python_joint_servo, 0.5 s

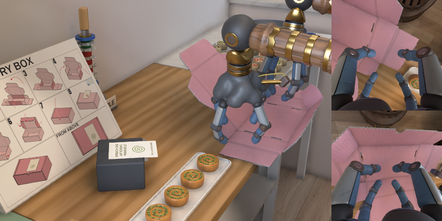R joints -19 -4 8 100 13 -90 -35, 514 -101 78, 5 23 -97, 68 70 20, 52, tips 0 -37 178, 36 0 177, 0 35 177, -35 0 177. L joints -33 0 28 94 12 -91 -15, 542 143 64, 2 -21 -98, -94 34 -10, 90, tips 0 55 179, 55 0 179, 1 -54 179, -56 -2 179. Torso joints 625. Base. Camera 158 1192 647, 45 -78 -43, -87 -50 -1
right.servo_j([-0.323, -0.070, 0.136, 1.740, 0.228, -1.579, -0.611])
right.gripper.move(0.052)
right.move_thumb(0.000, -0.037, 0.178)
right.move_index(0.036, 0.000, 0.177)
right.move_middle(0.000, 0.035, 0.177)
right.move_ring(-0.035, 0.000, 0.177)
left.servo_j([-0.569, -0.005, 0.482, 1.641, 0.213, -1.590, -0.261])
left.gripper.move(0.090)
left.move_thumb(0.000, 0.055, 0.179)
left.move_index(0.055, 0.000, 0.179)
left.move_middle(0.001, -0.054, 0.179)
left.move_ring(-0.056, -0.002, 0.179)
torso.move(0.625)
base.move(0.000, 0.000, 0.000)

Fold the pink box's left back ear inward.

right.servo_j([-0.324, -0.070, 0.130, 1.653, 0.226, -1.490, -0.616])
right.gripper.move(0.040)
right.move_thumb(0.000, -0.029, 0.175)
right.move_index(0.026, 0.000, 0.174)
right.move_middle(0.000, 0.025, 0.174)
right.move_ring(-0.025, 0.000, 0.174)
left.servo_j([-0.591, 0.205, 0.596, 1.380, 0.025, -1.705, -0.130])
left.gripper.move(0.092)
left.move_thumb(0.000, 0.056, 0.178)
left.move_index(0.056, 0.000, 0.179)
left.move_middle(0.001, -0.056, 0.178)
left.move_ring(-0.056, -0.001, 0.179)
